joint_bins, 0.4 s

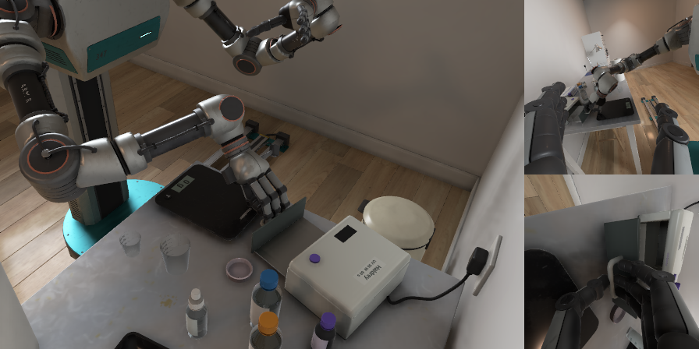R joints 63 32 -67 100 -154 87 -108, 676 -170 794, 68 -17 -71, 69 -18 70, 2, tips 0 -11 145, 23 18 146, 0 9 147, -23 10 147. L joints 27 26 1 106 -69 85 -155, 478 165 1041, 3 -100 -7, -95 -1 -31, 126, tips 0 76 145, 23 -74 147, 0 -74 147, -23 -74 147. Torso joints 573. Camera 985 -806 1495, -36 68 -64, 86 51 6

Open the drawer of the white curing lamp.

127 128 127 135 127 133 132 0 128 115 135 128 136 131 128 135 131 128 135 131 128 128 128 128 128 128 128 255 128 128 128 128 128 128 128 128 128 128 128 128 128
